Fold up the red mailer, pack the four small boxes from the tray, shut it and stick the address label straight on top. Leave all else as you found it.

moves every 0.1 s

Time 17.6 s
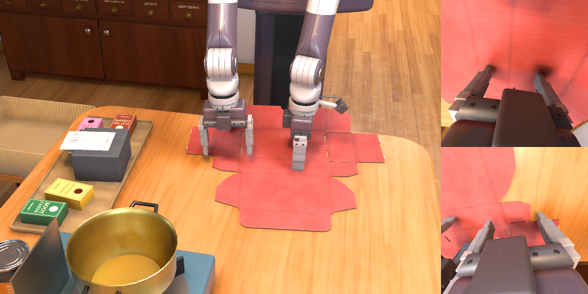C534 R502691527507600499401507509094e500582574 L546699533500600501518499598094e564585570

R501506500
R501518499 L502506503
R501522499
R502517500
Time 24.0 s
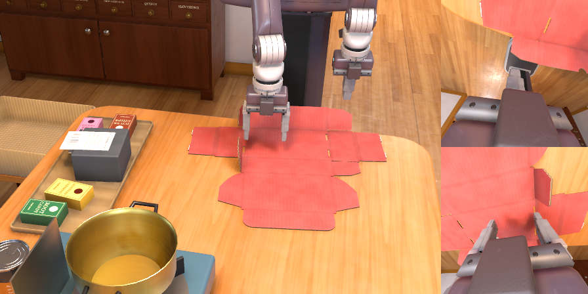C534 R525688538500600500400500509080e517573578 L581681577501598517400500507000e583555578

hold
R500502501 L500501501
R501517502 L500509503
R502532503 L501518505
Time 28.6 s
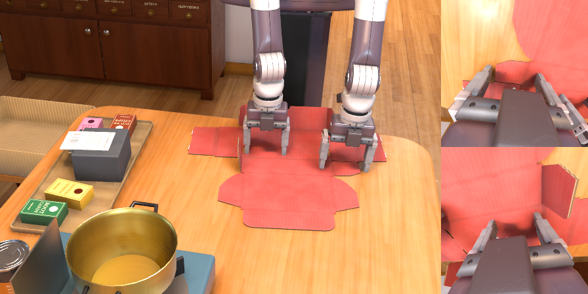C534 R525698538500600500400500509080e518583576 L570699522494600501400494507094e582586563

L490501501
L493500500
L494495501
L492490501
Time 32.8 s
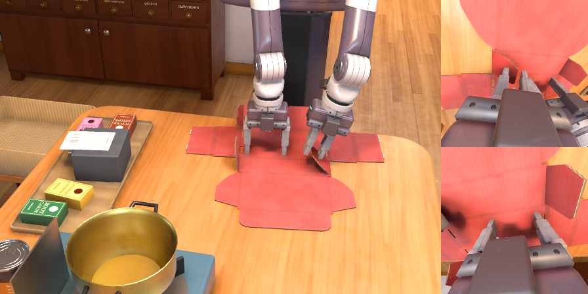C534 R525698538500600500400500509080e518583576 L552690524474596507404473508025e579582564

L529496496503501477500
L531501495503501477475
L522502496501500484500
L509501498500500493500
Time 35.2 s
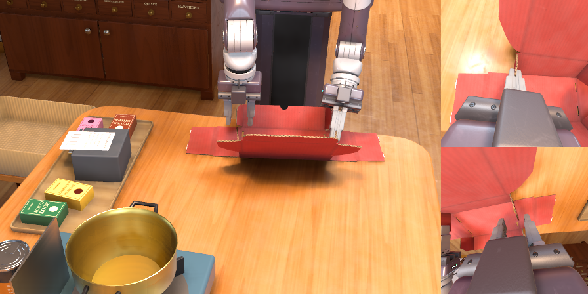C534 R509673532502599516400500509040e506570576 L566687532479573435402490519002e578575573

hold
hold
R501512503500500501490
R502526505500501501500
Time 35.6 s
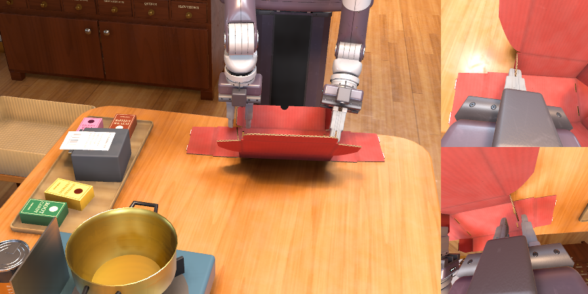C534 R509676533501599516400499509030e507572576 L566687532480573434402490519002e578576572

R502532506500501501500
R502529506500501502470
R501519505
R500508502
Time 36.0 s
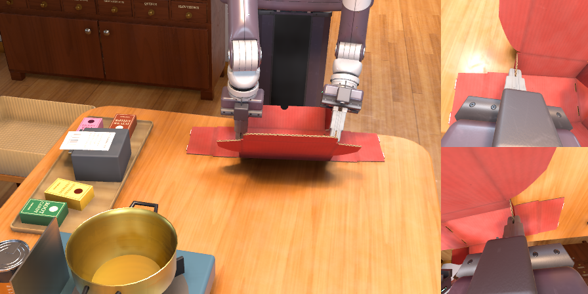C534 R510684534499599516401497511002e508579574 L566687532479572434402490519002e578576572

hold
L500500500500500499523
L500499500
hold
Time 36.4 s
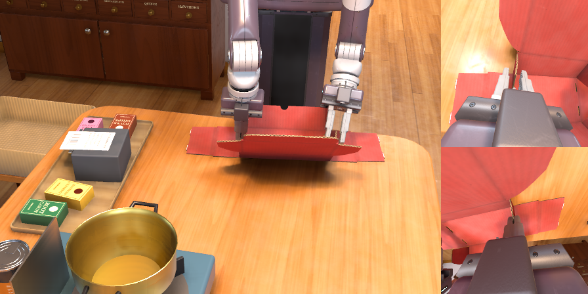C534 R510684534499599517401497511002e508580574 L566687532480573434402490519025e578576572

hold
R499508503497500500500 L499497502501500500500
R499509506490499499500 L497489508509497501500
R499509509483498499500 L496480516518494501500
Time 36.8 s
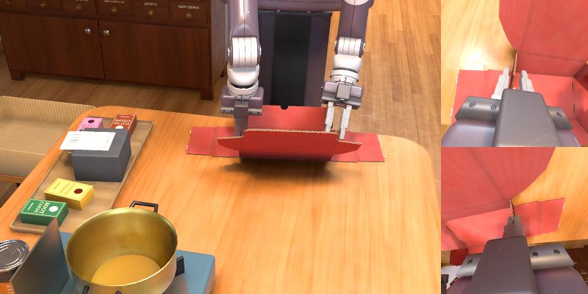C534 R510685535500600507400499510002e508577575 L565684534481577440402488516025e578573573

R499510511479497499500 L502474523523495497500
R499510511480496499500 L511475525525498493475
R499511511482496499500 L527484521528499490500
R499512511483496500500 L540495515529499488500
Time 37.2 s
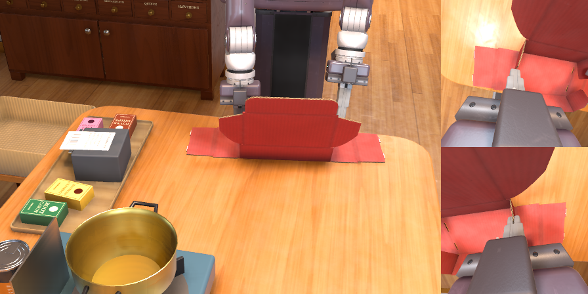C534 R509686538501597474400502504002e507568581 L572676543491595471401494508000e581555577

R499512511484496500500 L546507509529500490500
R500512511486497501500 L544515505528500494500
R500510508493498500500 L537519503519501505500
L530519502508501514500
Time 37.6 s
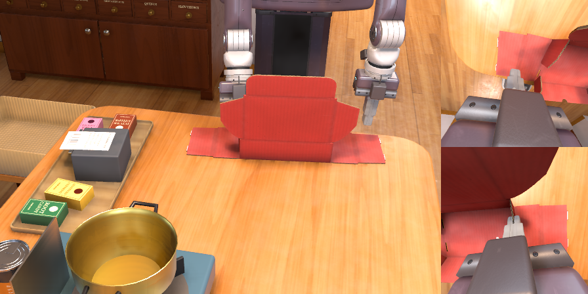C534 R509688541502589454400502499002e507569583 L589682545491600503401491508000e593559570

L527519500502500521500e550526492
L528521498501500524500e556532492
R500506503503500500500 L529522497501500526500
L529522497500500526500
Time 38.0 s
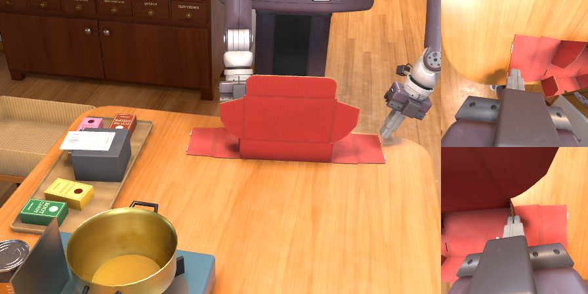C534 R509688541501589454400501500002e507569584 L599690545461592505408461506000e615573568

L521515499500500519500
L510507501500500509500
L501501501500500502500
hold
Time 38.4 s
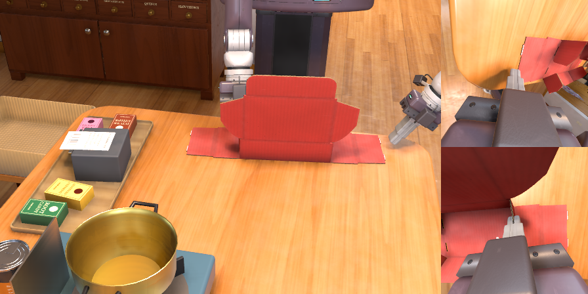C534 R509688541501589454400501500002e507569583 L604694544445584504417445506000e626583568

hold
R499505503502500496500 L498502497
R498503503502500493500 L497504494500501500500
R497503503502500491500 L494504495
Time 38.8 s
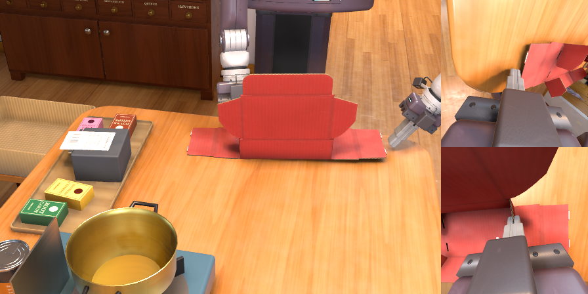C534 R508688541507589455400507499002e505569583 L604696542445584505417445507000e625584568

R497503504502500492500 L491503499
R498503504501500495500 L485501502
L481497503
R500503503502500503500 L484489502499500501500
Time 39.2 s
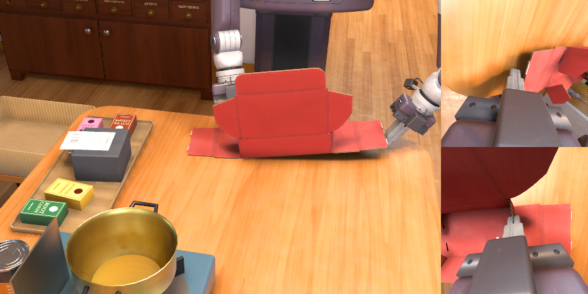C534 R508688541512588454401513499002e501569583 L597695543445584505417445507000e622584567

R501503503502500506500 L489481502
R502503503502501508500 L490475502500500502500
R502503503503500507500 L486473502501500503500
R501503503503499505500 L476468502
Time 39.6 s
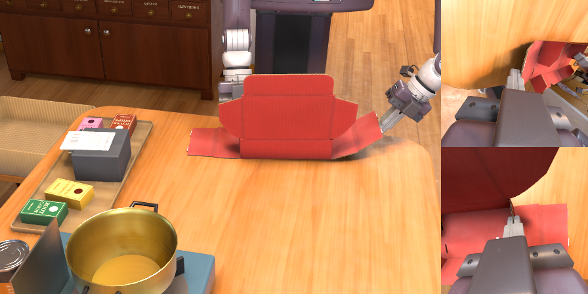C534 R509688541503589455400503500002e506569584 L594687543443582505418443507000e619576568

L465465503
L456470505500500498500
R499503503 L451478505500500497500
L450486505500501498500
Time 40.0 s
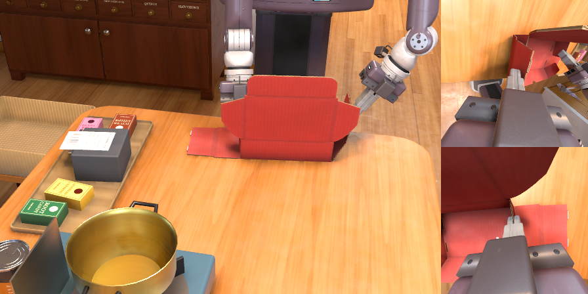C534 R509688541501589455400501499002e507569584 L574674544446584504416446507000e606563570

L456491505500501499500
R499505504498501500500 L489494502500500497500
R500506506494501500500e501509503 L523494499499500493500
R500506506493500501500e502512504 L540494497498500489500
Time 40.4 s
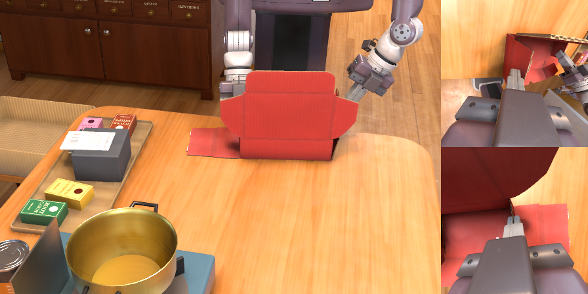C534 R509689542501586448400501500002e507571585 L573672545453588504412452507000e600559572

R501506505494500501500 L539493497499500485500
R500505504497500501500 L527487500499500480500
L512483505498500477500
L489489514498500476500
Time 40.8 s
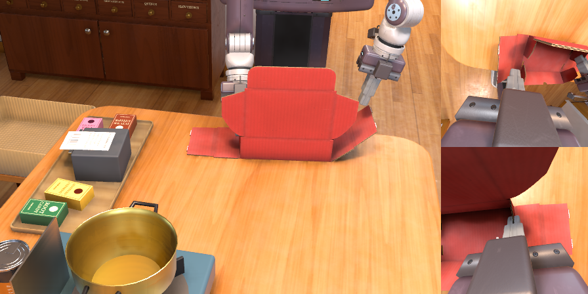C534 R509689542500582443400500500002e508573586 L583667545475597502404475508000e598549576

L470500521498500477500
L465518522498501484500
L470531520498500491500
L483526515
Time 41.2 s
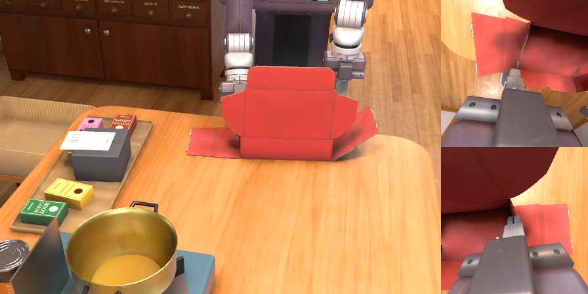C534 R509689542501582443400500499002e508573586 L571673554499600500400499509000e579551577

R500503502
L500501502
hold
L500501501
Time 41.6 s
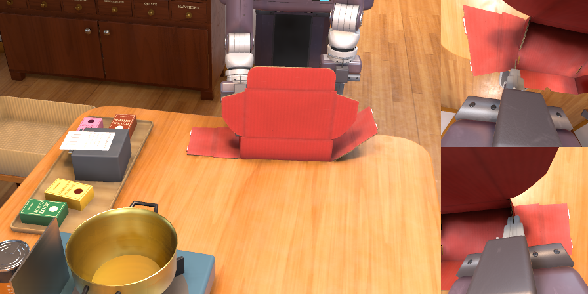C534 R509689542500582443400500500002e508573585 L569676555500600500400500508000e576553577

L499508504501499500500
L498516508500498500500
L496517500
L495514489
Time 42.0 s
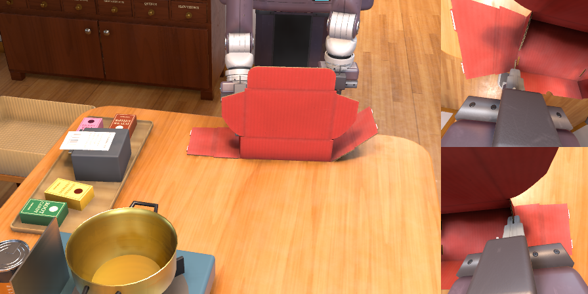C534 R509689542500582443400500499002e508573586 L568681556500600500400500507000e575557575

L495512485
L496513486
L497513487
L498511488
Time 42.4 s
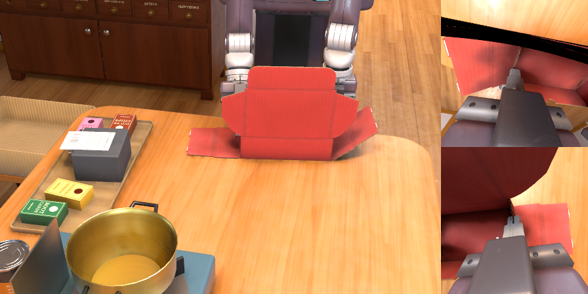C534 R509689542500583443400500499002e508573586 L566686548500600500400500507000e574562572

L499506492
L499502496500500500500
hold
R499503502502500500540
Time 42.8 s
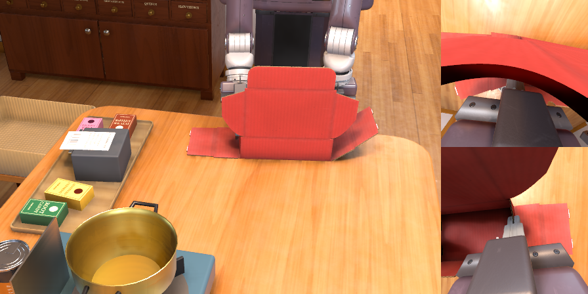C534 R509689542500582443400500499002e508573585 L566687547500600500400500507000e574564571

R499502502502500500540
R500500500502500499537
R499499504509499500500
R497501508517498500500
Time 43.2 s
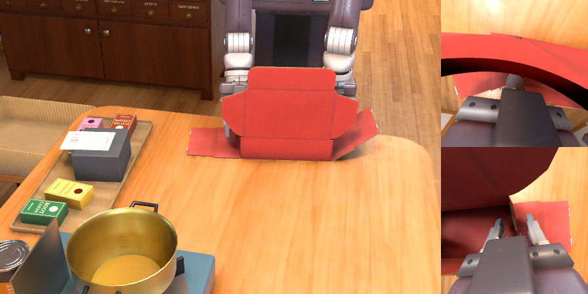C534 R509690544501587451400500498050e508572585 L566687547500600500400500507000e574564571

R498501510524502499500
R500501512527506498500
R503499512529507499500
R504499511528506500462
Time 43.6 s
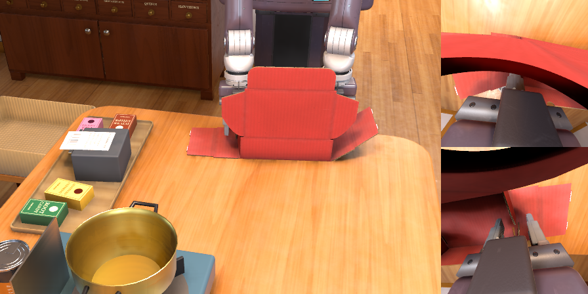C534 R509691548501599488400501506048e507569583 L566687547500600500400500507000e574564571

R505499506519504500500
R505500502508501500467
R504500501
hold
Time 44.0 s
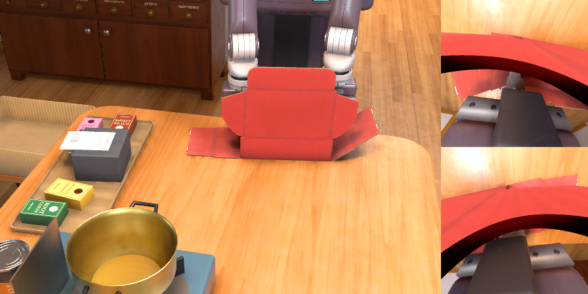C534 R511691549500600500400500507002e509571580 L566687547500600500400500507000e574564571

hold
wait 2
L513483501500500503500
L527467501501499507500
L544468499501499512500
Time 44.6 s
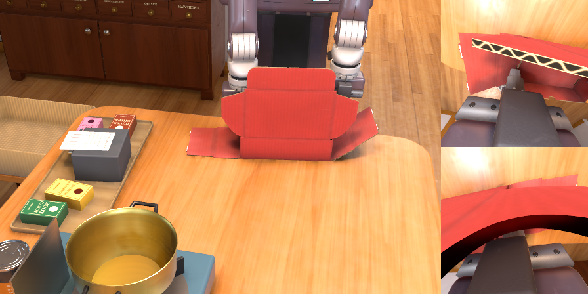C534 R511691549500600500400500507002e509571580 L571680547495600500400495506000e580558572

L555482498502500516500
L560494497502500522500
L555502497502500525500
L537518498501500527500
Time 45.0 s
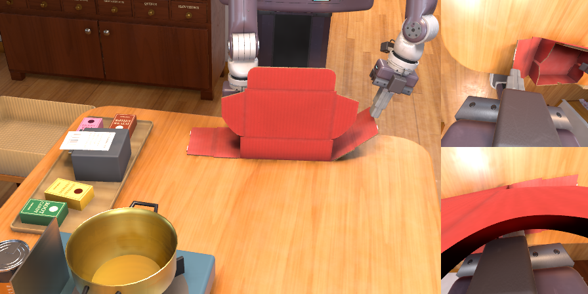C534 R511691549500600500400500507002e509571580 L591676546470595503405470505000e609559572

L514530501501501525500
L492520502500500516500
L479499502500500506516
L472486503500500501500
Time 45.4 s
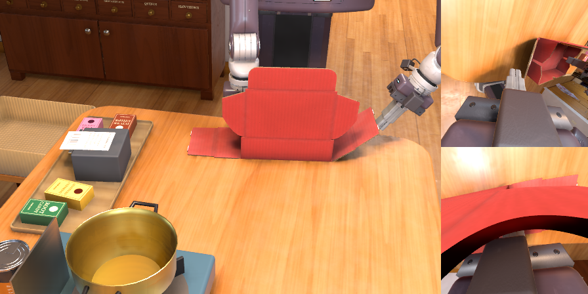C534 R511691549500600500400500507002e509571580 L593683545443582504418443505015e618572570

L471485504
L471487503499500499500
L470489503499500498518
L469492503500500498500
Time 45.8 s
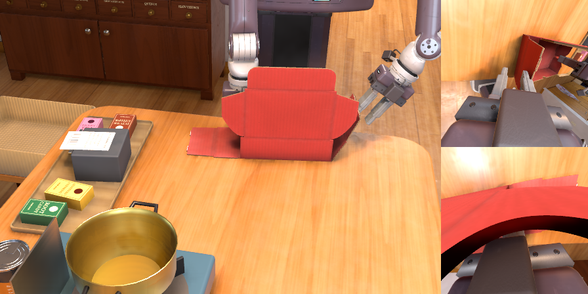C534 R511691549500600500400500507002e509571580 L581678546445583503417445505034e609565571

L469496503500500499518
L473500503
L478503502500500500516
L481507502
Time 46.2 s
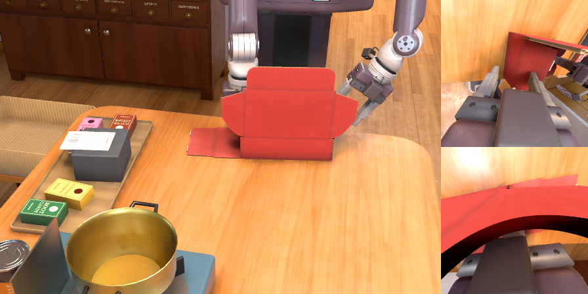C534 R511691549501600500400501507002e508571580 L570678547446584503416446505067e601565571

L481510502500500499504
L481514502500500497500
L482517502499500495497
L486517502499500492500
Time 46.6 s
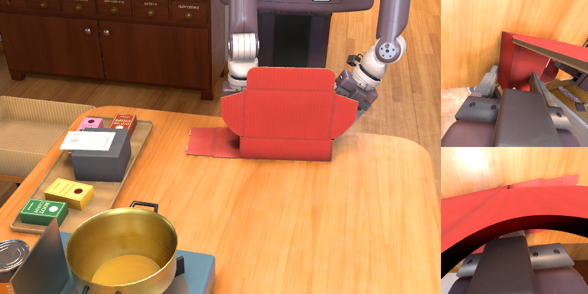C534 R511691549500600500400500508002e509571580 L563683547450586503414449505068e594568570

L492517502499500489490
L497515501499500486500
L501513501499500483490
L504511501499500481500
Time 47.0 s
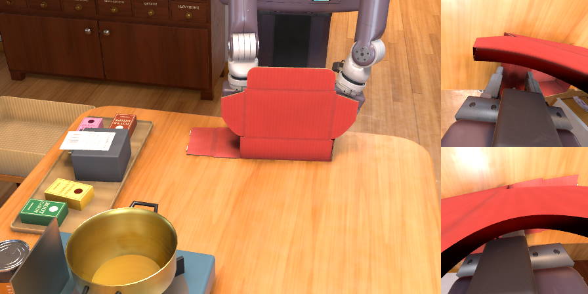C534 R511691549500600500400500507002e509571580 L561690548467594503406467505048e585570569

L505511500498500482488
L506509500498500484500
L506507500499500486487
L506505501499500488500
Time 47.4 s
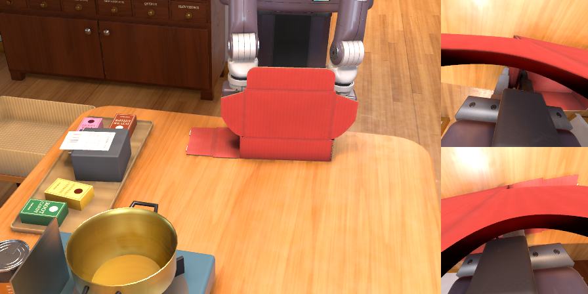C534 R511691549500600500400500508002e509571580 L563694547491600501401491506024e575570567

L506503501499500490490
L505504501499500494490
L505504501500499496490
L504504501500500497500
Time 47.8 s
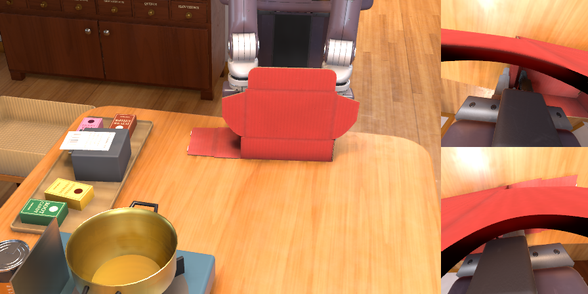C534 R511691549500600500400500507002e509571580 L564694547497600500400497505023e573570567

L502504502500501496500
L502506503501501492500
L504508503501501486490
L505509503501501482500
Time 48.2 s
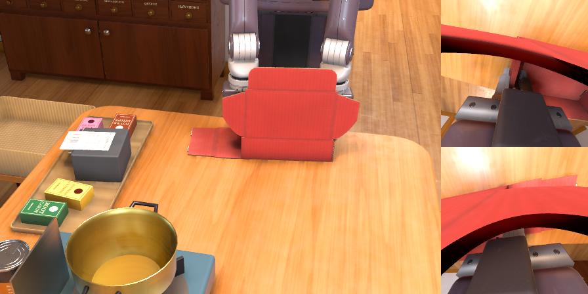C534 R511691549500600500400500507002e509571580 L565694547502600498400502504023e571570568

L505510502501502480500
L505510502501499484490
L504509502502499489490
L502509503502499492490
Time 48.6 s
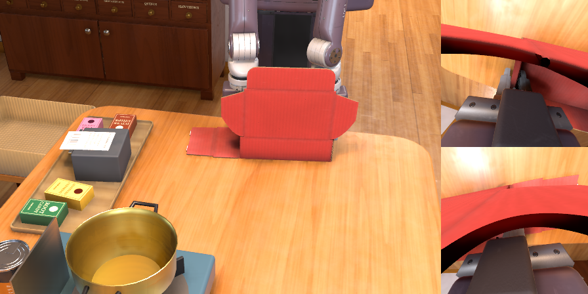C534 R511691549500600500400500508002e509571580 L566694547515599497401515506019e567572569

L501508502501500494491
L501507502501500496491
L501507502501499496491
L501507502501499495492
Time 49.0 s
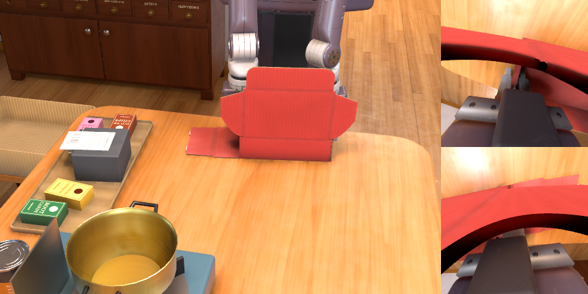C534 R511691549500600500400500508002e508571580 L566694547516599498402516506017e566572569

hold
hold
L501505502500499495517
L500501502
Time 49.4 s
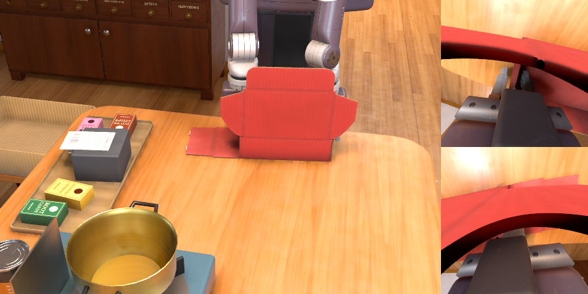C534 R511691549500600500400500508002e508571580 L566695547516599499402516506031e566573569

L498482500500500498500
L496467500500501501500
L496462501
L497465501501500500492
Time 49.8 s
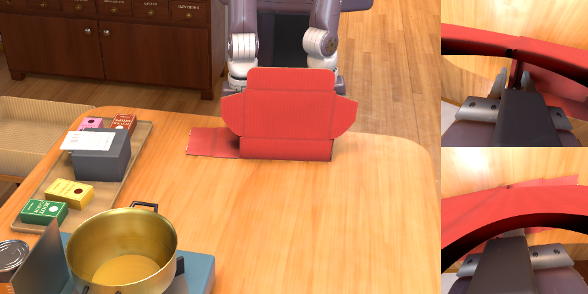C534 R511691549500600500400500508002e509571580 L564685547517598498402517507033e566564572

L499477501
L500490501500500500475
L501500500500500500500
L501505500
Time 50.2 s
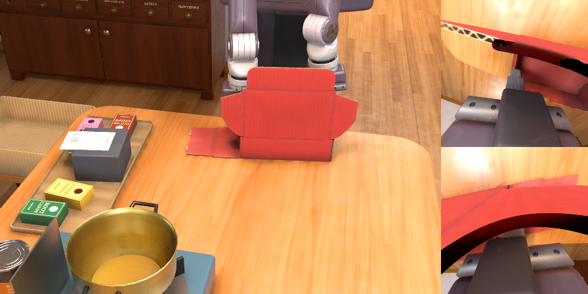C534 R511691549500600500400500508002e509571580 L564679547517598499402517507000e567559574

L501507501
L501508501
L500509501
L500511501
